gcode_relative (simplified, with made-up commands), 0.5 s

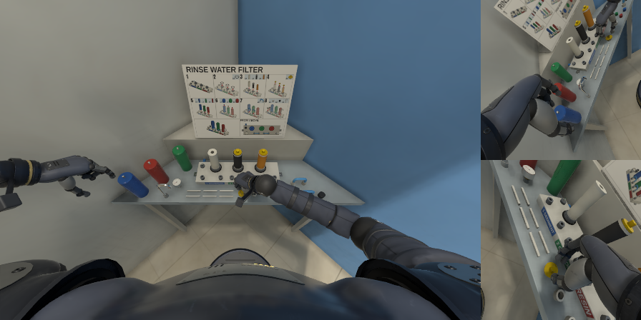R 433 -8 52, 0 0 -100, 77 64 0, 26, tips 15 26 125, 23 68 125, 7 68 126, -10 40 66, -22 39 59. L 348 444 281, 0 0 -100, -78 62 0, 43, tips 15 -8 125, 15 -86 126, 6 -44 74, -10 -40 66, -21 -39 60. Base. Head 0 55. Camera 122 0 737, 57 0 -82, 0 -100 0

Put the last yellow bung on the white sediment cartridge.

T1 G91 G1 X0.0 Y0.2 Z-15.5 A0.0 B0.0 C0.0 S26.5
T2 G91 G1 X0.0 Y0.0 Z0.0 A0.0 B0.0 C0.0 S42.2
